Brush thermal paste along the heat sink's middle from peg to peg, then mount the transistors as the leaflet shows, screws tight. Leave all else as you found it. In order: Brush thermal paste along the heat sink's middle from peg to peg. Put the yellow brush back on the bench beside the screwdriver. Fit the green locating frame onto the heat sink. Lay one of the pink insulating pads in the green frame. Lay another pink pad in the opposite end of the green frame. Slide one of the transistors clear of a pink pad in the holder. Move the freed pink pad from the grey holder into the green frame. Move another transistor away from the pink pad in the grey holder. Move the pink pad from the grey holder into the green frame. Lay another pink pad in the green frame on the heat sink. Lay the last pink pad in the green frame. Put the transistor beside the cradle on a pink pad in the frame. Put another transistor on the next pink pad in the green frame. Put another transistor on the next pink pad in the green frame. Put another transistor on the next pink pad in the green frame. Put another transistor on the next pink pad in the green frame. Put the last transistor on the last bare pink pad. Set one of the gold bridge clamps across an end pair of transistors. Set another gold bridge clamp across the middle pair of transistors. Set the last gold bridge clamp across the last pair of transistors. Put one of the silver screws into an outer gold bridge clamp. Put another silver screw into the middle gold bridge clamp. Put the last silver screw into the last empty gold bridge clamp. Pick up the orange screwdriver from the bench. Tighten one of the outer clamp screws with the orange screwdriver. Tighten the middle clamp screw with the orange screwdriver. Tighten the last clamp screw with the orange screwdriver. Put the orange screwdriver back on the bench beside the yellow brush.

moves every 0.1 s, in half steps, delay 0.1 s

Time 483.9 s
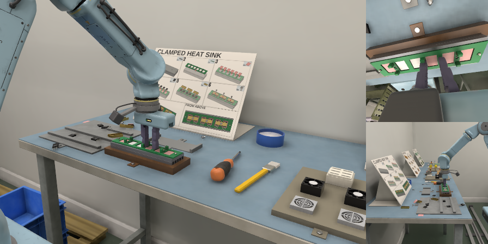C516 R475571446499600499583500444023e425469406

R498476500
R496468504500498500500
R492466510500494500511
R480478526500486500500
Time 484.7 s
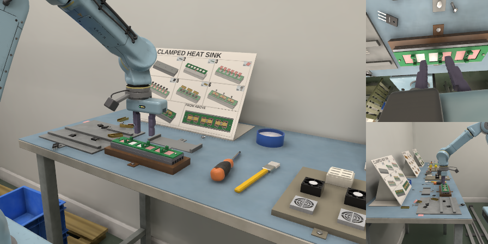C516 R466565458500600499593500463034e420468408

R429508587500454500500
R429508587502454500500
R429508587502452500500
R429508585500452500500
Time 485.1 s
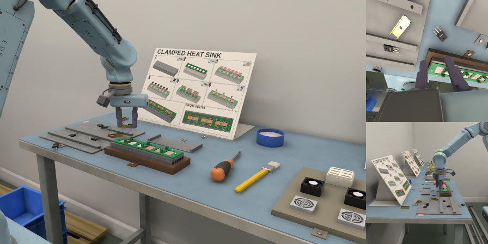C516 R451566477500600499600500498034e420471417

R429506587500454500500
R429508587500454500500e507526552
R429508585500454500500e505530554
R429508587502454502500
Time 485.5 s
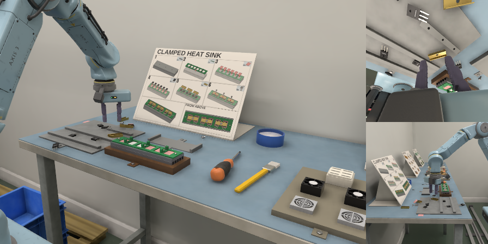C516 R435568496500600499594500534034e420476429

R429508587502454502500
R429508587500452500500
R429508585500452500500
R437506575500458500500
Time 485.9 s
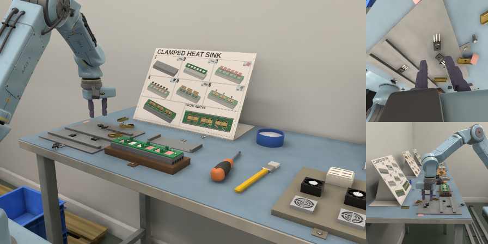C516 R420570515500600499576501565034e418485443

R449506563500466500500
R461506547502476500500
R475508530502484500500
R490508514
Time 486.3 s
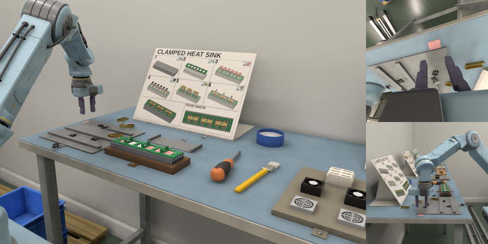C516 R410571528500600500559500581034e416492452

R498510504
R500506500
R500504498
hold
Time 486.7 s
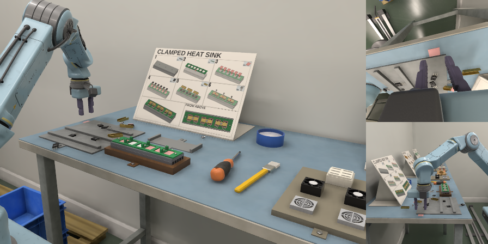C516 R409573529500600500557500582034e416493453

hold
hold
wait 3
R500508502
R500518504502502498500
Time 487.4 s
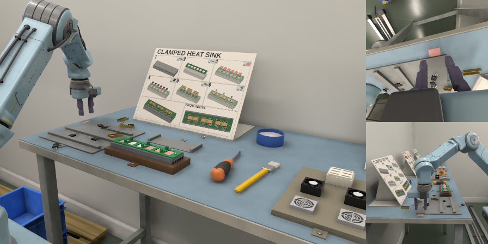C516 R409573529500600500558500582034e416493453

R500528506502504496500
R498532504502504494500
R500528504502504496500
R500518502
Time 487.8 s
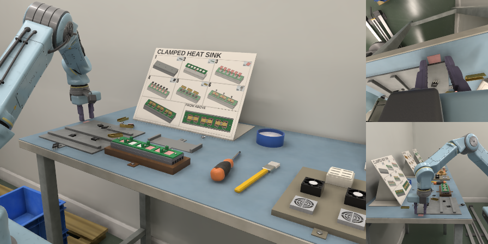C516 R409580530503600501560497580034e415495455

R500512500
R500508500
hold
R500508500500500498490
hold
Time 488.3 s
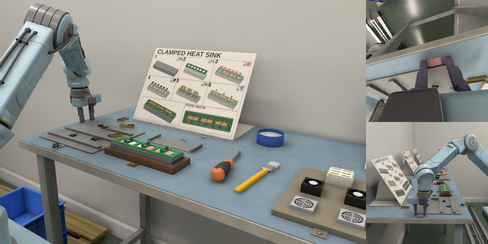C516 R409580530503600502560497580034e415495455

hold
hold
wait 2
R500504500500500500506
R500500500
